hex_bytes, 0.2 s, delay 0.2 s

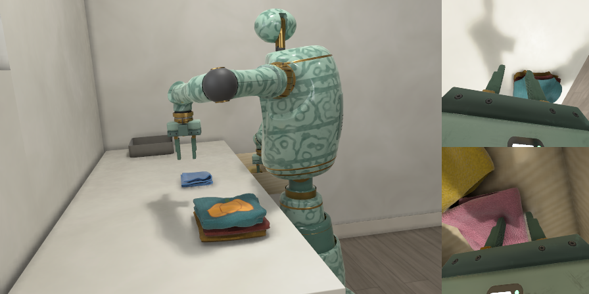R 196 610 1974, 2 100 0, 99 -2 -15, 41. L -137 302 1263, 0 100 0, 100 0 -1, 41. Base. Camera 1282, -1 22 98, 100 6 0

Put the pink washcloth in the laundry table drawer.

7FF7EC7FF800800800BC9800800800800800800A06800800800
